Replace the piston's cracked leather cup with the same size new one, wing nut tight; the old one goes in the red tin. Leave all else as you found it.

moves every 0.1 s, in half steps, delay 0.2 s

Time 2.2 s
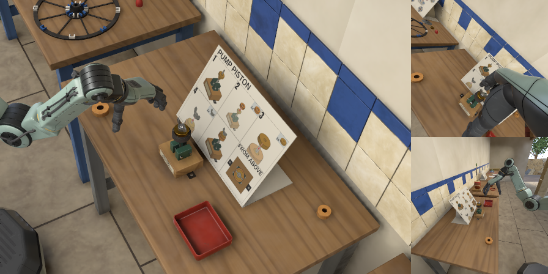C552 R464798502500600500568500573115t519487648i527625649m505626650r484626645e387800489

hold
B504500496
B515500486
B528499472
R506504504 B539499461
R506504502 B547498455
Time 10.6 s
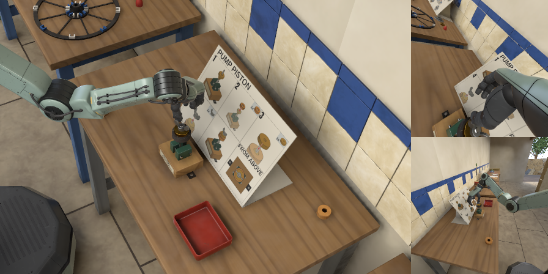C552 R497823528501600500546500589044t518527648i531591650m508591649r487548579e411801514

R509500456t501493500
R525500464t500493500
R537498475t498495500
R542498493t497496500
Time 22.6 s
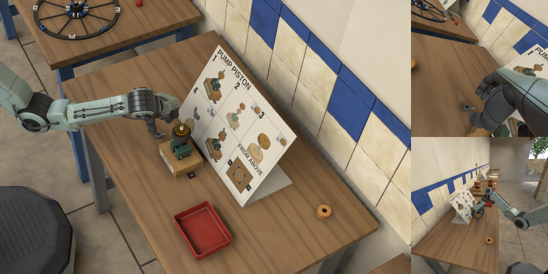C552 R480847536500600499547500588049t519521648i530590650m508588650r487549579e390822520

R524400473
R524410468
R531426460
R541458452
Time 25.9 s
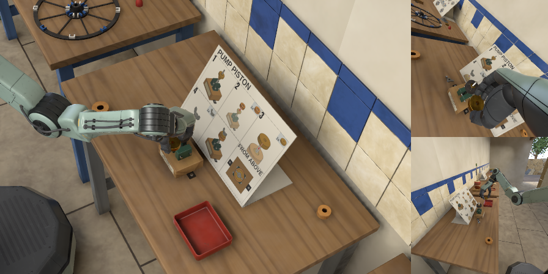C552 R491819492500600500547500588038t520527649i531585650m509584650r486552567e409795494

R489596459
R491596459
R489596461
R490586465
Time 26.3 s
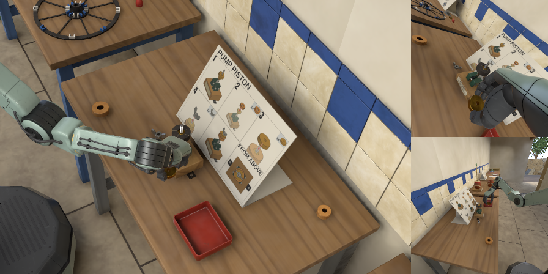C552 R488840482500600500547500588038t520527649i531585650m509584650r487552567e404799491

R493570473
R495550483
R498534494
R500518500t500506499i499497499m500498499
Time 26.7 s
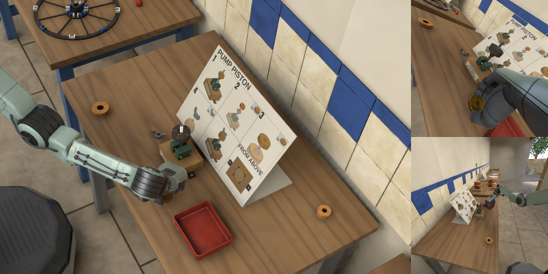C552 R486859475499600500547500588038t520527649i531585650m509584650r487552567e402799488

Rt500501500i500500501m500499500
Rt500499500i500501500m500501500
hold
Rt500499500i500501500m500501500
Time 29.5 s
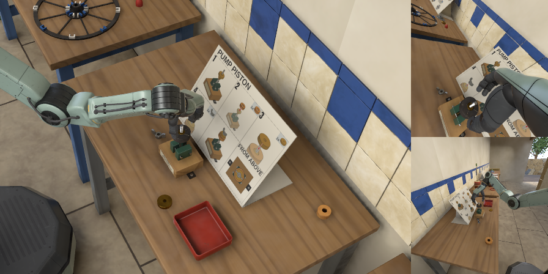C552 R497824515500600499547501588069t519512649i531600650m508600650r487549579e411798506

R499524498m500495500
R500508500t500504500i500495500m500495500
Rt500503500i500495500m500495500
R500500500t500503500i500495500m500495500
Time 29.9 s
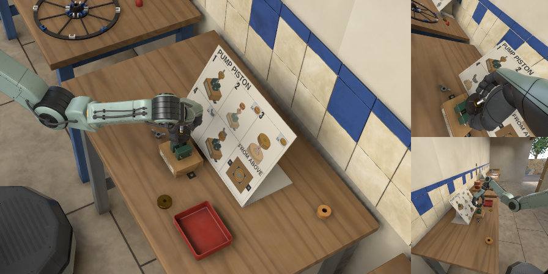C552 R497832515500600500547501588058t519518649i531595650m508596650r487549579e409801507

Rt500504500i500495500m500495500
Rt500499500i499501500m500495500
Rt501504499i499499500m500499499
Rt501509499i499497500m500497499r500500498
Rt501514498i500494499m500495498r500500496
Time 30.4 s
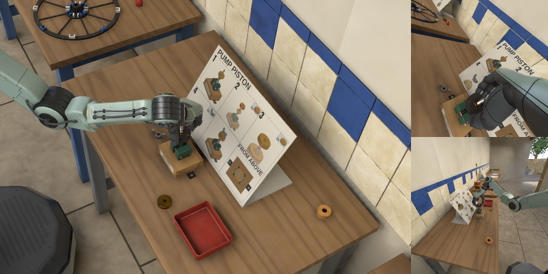C552 R497832515500600500547500588053t519519649i531592650m508590650r487549579e408802507

Ri500494499
Rt500513498i499493499m500493498r500500497
R500498500r500500497
R500492500r500500497
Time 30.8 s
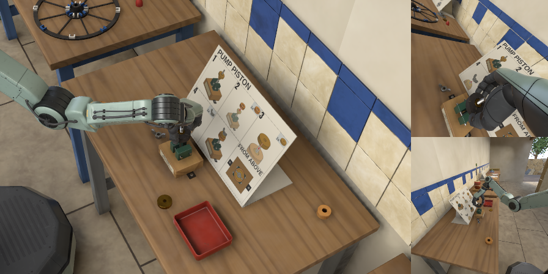C552 R497832515500600500547500588051t520521649i531591650m508591650r487549576e408802507

R500482500m500493499r500501497
R500468500r500501497
R500454500
R500440500t501513498r500501497
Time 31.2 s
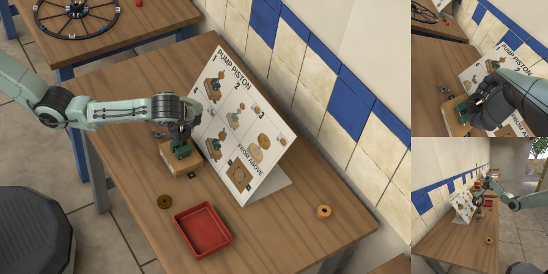C552 R497830515500600500547500588051t519521649i531591650m508590650r487549572e409801507

R500438494500504500500
R506454469500518500500
R510474445500530500500r500501498
R513486434500534500500
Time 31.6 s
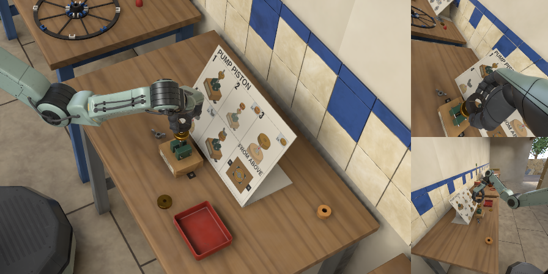C552 R497817514500600499550500587050t519521649i531591650m508590650r487550569e412797506

R513492432500536500500
R512504437500536500500
R511518441500536500500
R511532443500536500500
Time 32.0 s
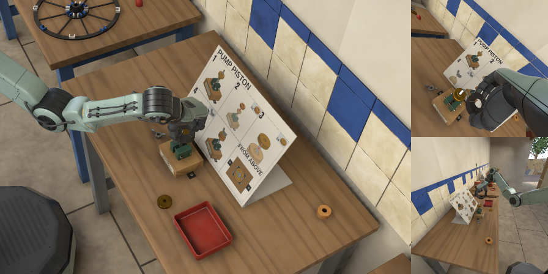C552 R500815499500600500571500571050t519521649i531591650m508590650r487551567e411796501

R512540445499536498500
R510542445498536499500
R509542444498536499500
R510544445498536499500
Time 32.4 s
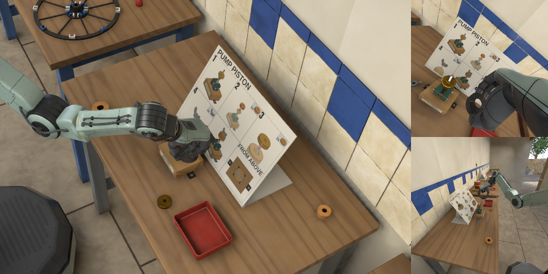C552 R503822486499600500588500548050t519521649i531591650m508590650r487551567e407799497

R510544445498536499500
R512544445499536498500
R512544445499536498500
R510544445498536499500
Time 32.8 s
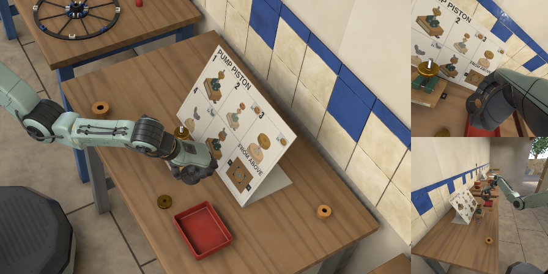C552 R505831474499600500597501522050t519521649i531591650m508590650r487551567e403803496

R510542445498536499500
R510542445498536501500
R511544443498538501500
R511544443498536499500
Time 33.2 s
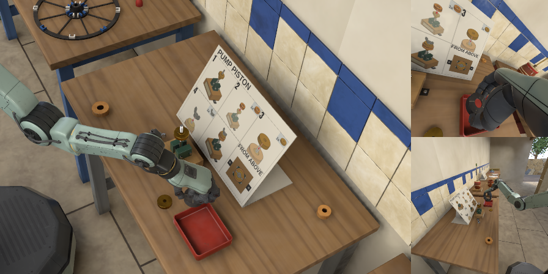C552 R507841462500600500600500495050t519521648i531591650m508590650r487551567e402804494

R510538452498532499500
R505522474498520499500
R502506493
hold
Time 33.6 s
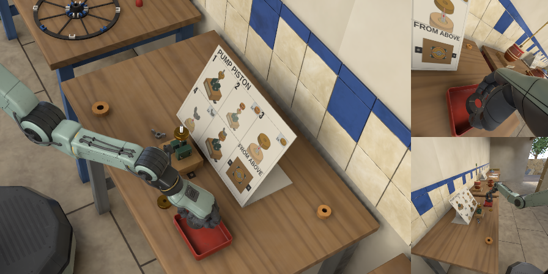C552 R510850450499600501595501470050t519521648i531591650m508590650r487551567e403801493

hold
hold
R502504499
R509524495
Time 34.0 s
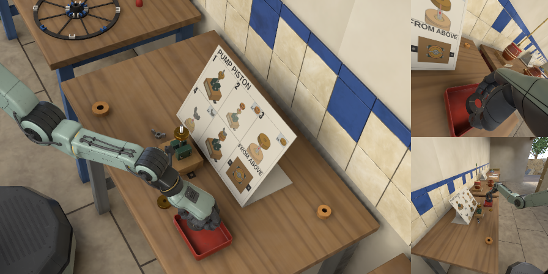C552 R510850450500600500595500469050t519521648i531591650m508590650r487551567e403801493

R514544492
R511548493
R503542497
R500530500
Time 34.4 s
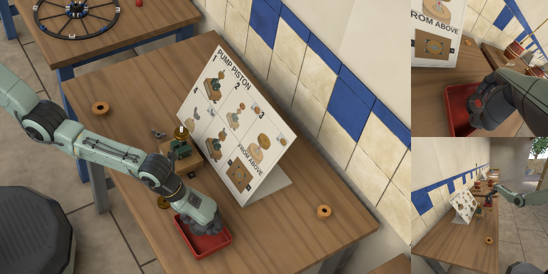C552 R512856449499600500595501469050t519521648i531591650m508590650r487551567e405799492

R501522502t501509499i500495500m500495499
Rt500503500i500498500m500498500
R500502500t500499500i500501500m500501500
hold
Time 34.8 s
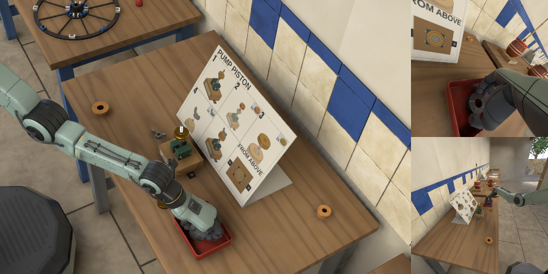C552 R512863449500600500595500469051t519521649i531591650m508590650r487551567e405798492

Ri500501500m500501500
Rt500499500i500501500m500501500
Rt500497500i500503500m500503500
Rt500496500i500504500m500504500
Rt500497500i500503500m500504500r500499502
R500480500t500499500m500502500r500498506
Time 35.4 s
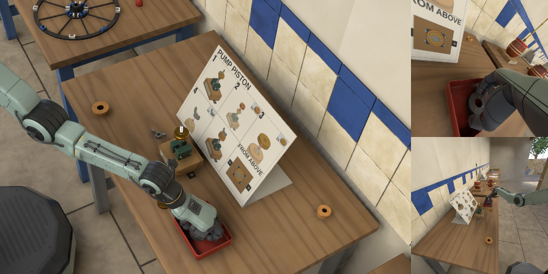C552 R512863449500600500595500469057t519517649i531594650m508594650r487551567e405798492

R500444500
R492432508500498500500t500498500i500502500m500502500r500499507
R471456524500494500500t500496500i500505500m500504500r500499507
R455482539502492499500i500504500
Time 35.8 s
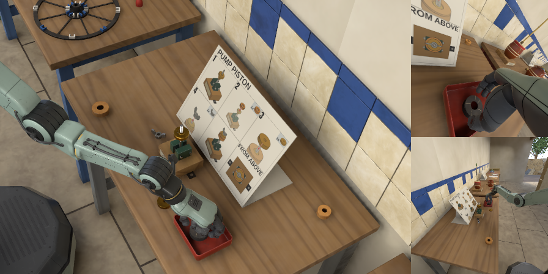C552 R512855449500600499595500469062t519516649i531596650m508596650r487549573e405799492

R448490543502490501500r500500503
R443486549501490502500
R434484555501488502500r500500501
R428484561501486502500
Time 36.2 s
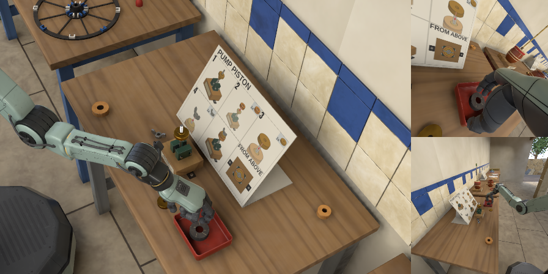C552 R501849458501600499597499476069t519512649i531600650m508600650r487549579e394813498

R423484569501484504500
R423488575503484503500
R426492578503484503500
R429496582501484504500
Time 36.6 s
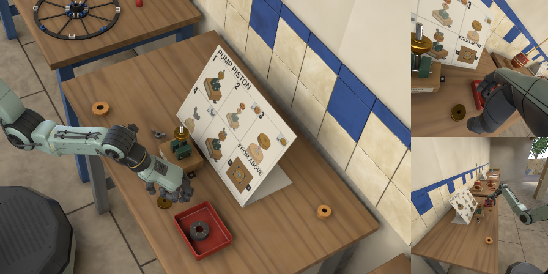C552 R486846471501600499599499485069t519512649i531600650m508600650r487548580e385822503

R435500586501484502500
R438504592502484501500
R441508593503484503500
R441510595501484504500
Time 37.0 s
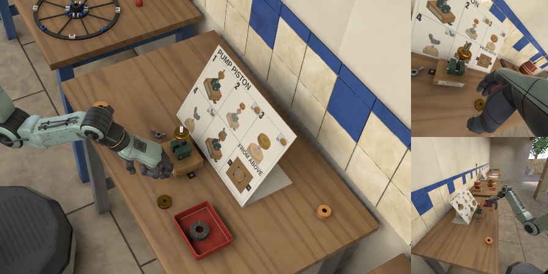C552 R471845489501600499600499497069t519512649i531600650m508600650r487548580e373831512

R443510594501484502500
R443510594502484501500
R443510594503484503500
R443510594501484504500
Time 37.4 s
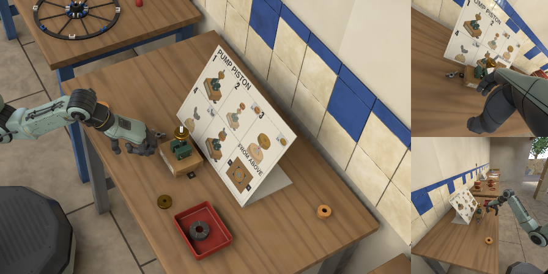C552 R458847510501600499600499508069t519512649i531600650m508600650r487548580e360837520

R443510594501484502500
R443510594502484501500
R443510594502484501500
R443510594502486501500
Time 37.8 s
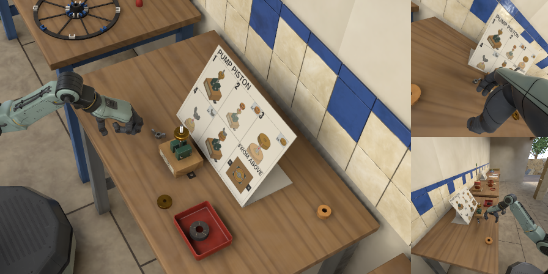C552 R446849530500600499598500520069t519512649i531600650m508600650r487548580e348840527

R443508594502484501500
R443508594502484501500
R443510594502484501500
R458508567502488499500
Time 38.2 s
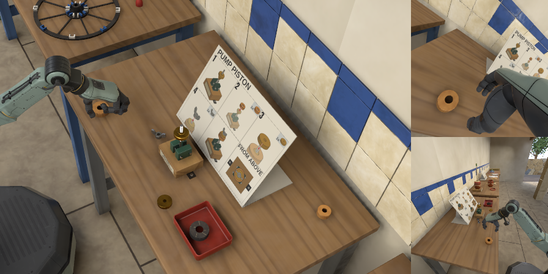C552 R433850551500600499595500531069t519512649i531600650m508600650r487548580e336841529

R481504530
hold
hold
R500504500501500502500
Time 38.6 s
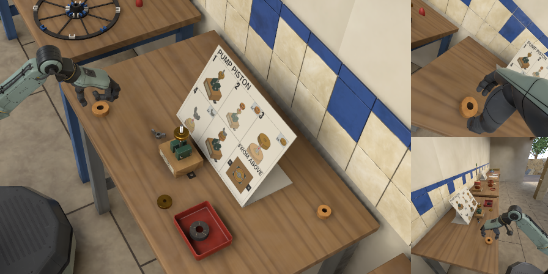C552 R426852563501600500593500537069t519512649i531600650m508600650r487548580e330842529

R503526503
R504548507
R504550505
R502538501t500502500i500498500m500498500
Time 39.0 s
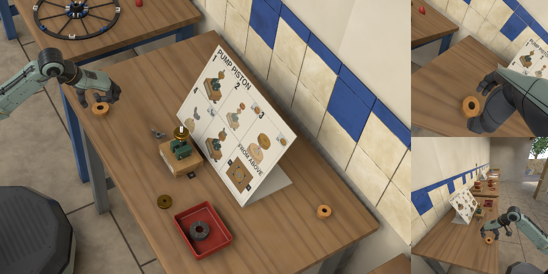C552 R426856563500600500593500537069t519512649i531600650m508600650r487548580e329842529

R500526500t500505500i500495500m500495500
R498514501m500495500
R500506500t500505500i500495500m500495500
R500502500t500504500i500495500m500494500
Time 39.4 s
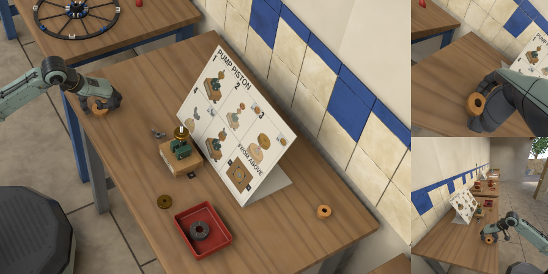C552 R426863563499600500593501537063t519514649i531597650m508597650r487548580e325842528

Rt500504500i500495500m500494500
Rt500504500i500495500m500494500
Rt500499500i500495500m500499500
Rt500502500i500499500m500498499
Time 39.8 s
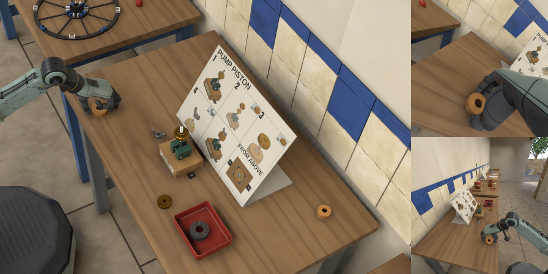C552 R427864563500600500593500537054t519518649i531591650m508591650r487548580e325841527

Rt501508499i499498499m500497498r500500498
Rt501514498i499497499m500494498r500500496
Rt501514498i499495499
Ri500493500m500493499r500500496
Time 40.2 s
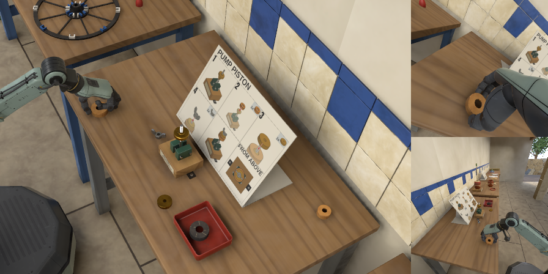C552 R426864563500600500593500537052t519519649i531590650m508589649r487549579e325841527

R500498500r500500497
R500490500r500500497
R502478499r500501497
R511460495500496500500
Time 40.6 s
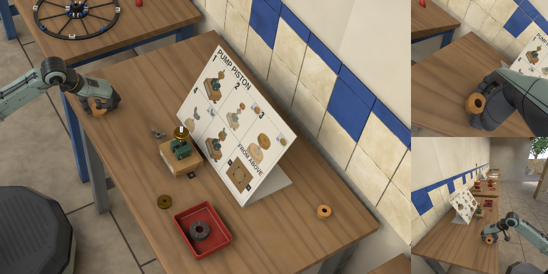C552 R426863563500600500593500537051t520520648i531590650m508589650r487549574e325841527

R523446485500492500500r500501497
R545444469500488500500
R566446455500482500500r500501497
R575448448499478502500
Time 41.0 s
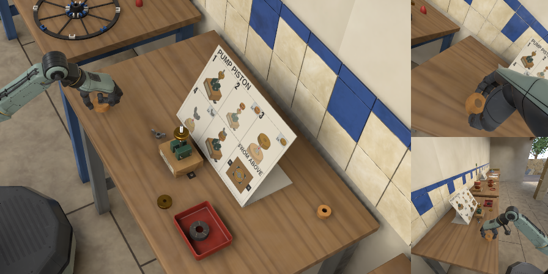C552 R430854561500600500591500541051t520520648i531590650m508589650r487550570e331842529

R576448446499478502500
R576446446500478500500r500501499
R575446448500478500500
R573446449500480500500
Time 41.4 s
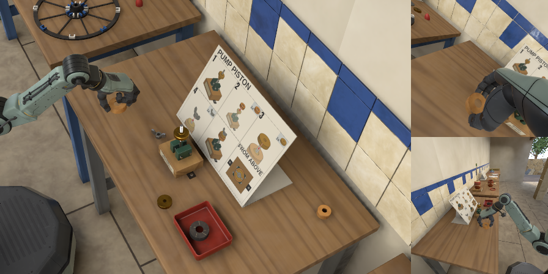C552 R447842550499600500583500556051t520520648i531590650m508589650r487551568e354839529

R575448448499480498500
R575448448499480498500
R575448448500480500500
R575446448500480500500
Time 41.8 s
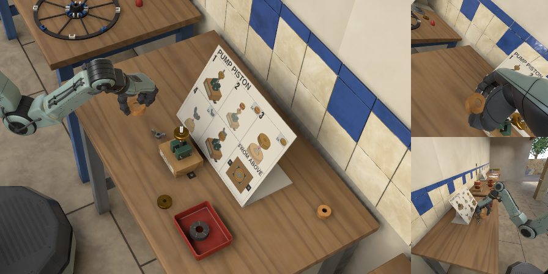C552 R463831538500600500573500569051t520520648i531590650m508589650r487551567e377830523

R575448448499478498500
R575454448499478498500
R573466449499480498500
R568488452499482498500
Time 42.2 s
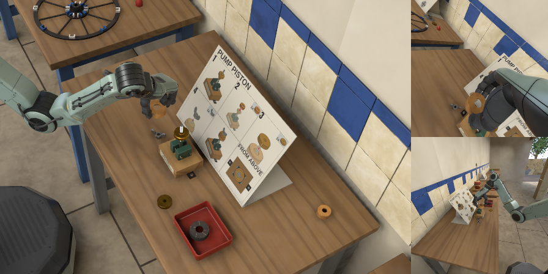C552 R480819527499600500560500580051t520520648i531590650m508589650r487551567e397816515

R563508456499484498500
R551514465499488498500
R526508482
hold
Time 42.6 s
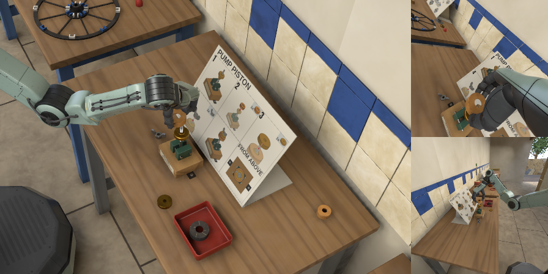C552 R495818517499600500548500588051t520520648i531590650m508589650r487551567e410800508

hold
hold
hold
R500502500500498500500
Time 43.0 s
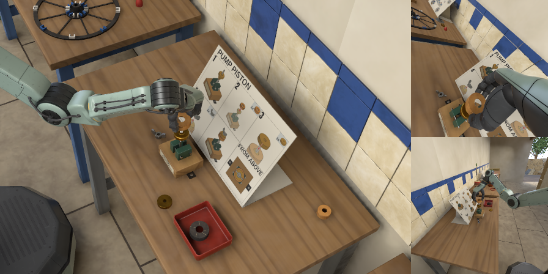C552 R497818515500600500547500588051t520520648i531590650m508589650r487551567e412797506

R500502500
R501500502
hold
hold
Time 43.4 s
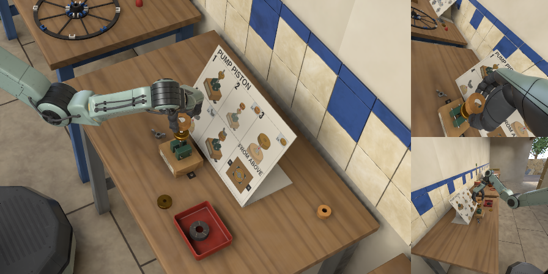C552 R497819515500600500547500589051t520520648i531590650m508589650r487551567e412797507

hold
R502504499
R502510499
R502522499
R500536500
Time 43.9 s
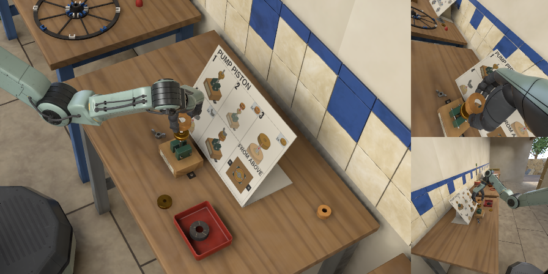C552 R497819515500600500547500589051t520520648i531590650m508589650r487551567e412797507

R500540500
R500536500
R500530500
R498524499
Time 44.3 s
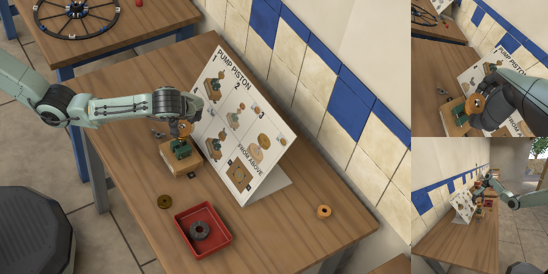C552 R497827515500600500546500589051t520520648i531590650m508589650r487551567e410799507

R499520498
R500518500t500510499i499495499m500495499
Rt500503500i500498500m500498500
Rt500499500i500501500m500501500
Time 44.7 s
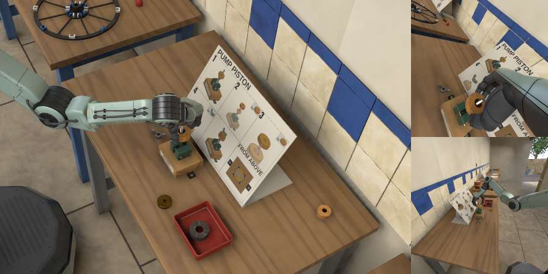C552 R497832515500600500547500589051t520520648i531590650m508589650r487551567e409801507

R500500500
Ri500501500m500501500
Rt500499500i500501500m500501500
Rt500497500i500503500m500503500
Rt500493500i500508500m500508500r500499503
Rt500495500r500497507
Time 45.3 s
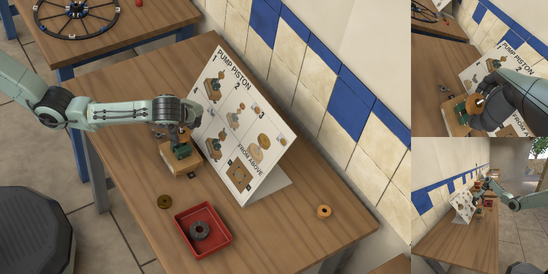C552 R497833515500600500547500588055t519517649i531592650m508591650r487551567e409801507

Rt500498500r500497508
R500498500t500501500i499501499r500498507
Rr500500505
Rr500500504
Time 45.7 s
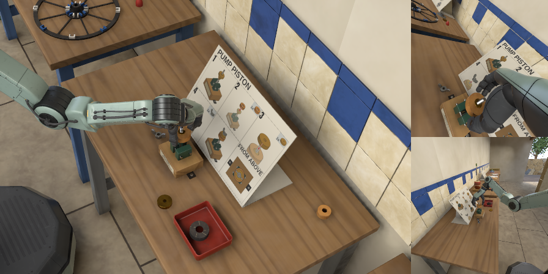C552 R497833515500600500547500588067t519512649i531599650m508599650r487548575e409801507

hold
hold
R498474501
R498448501
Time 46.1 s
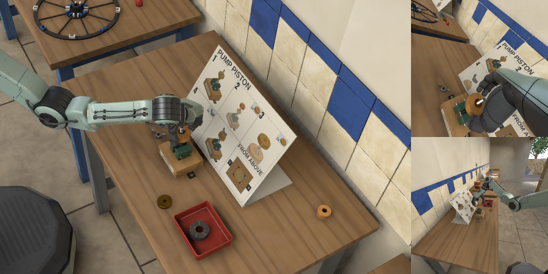C552 R497832515500600500547500588066t519513649i530599650m508599650r487548579e409801507

R500438500
R498442494t500502500i500498500m500498499
R491450459t500501500i500499500m500499499
R480460420t500505500i500498500m500498499r500500499
